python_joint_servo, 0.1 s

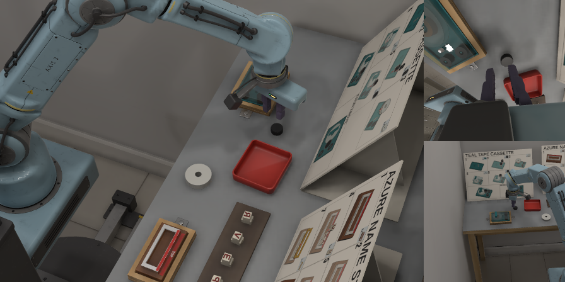R joints 61 33 2 92 -18 64 -60, 335 -465 54, 1 -1 -100, -27 -96 1, 23. Torso joints 417. Camera -553 -801 1146, 55 29 -78, 41 -91 -6
arm.servo_j([1.059, 0.568, 0.033, 1.613, -0.322, 1.111, -1.051])
arm.gripper.move(0.023)
torso.move(0.417)

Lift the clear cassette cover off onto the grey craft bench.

arm.servo_j([0.947, 0.560, -0.054, 1.579, -0.283, 1.163, -0.729])
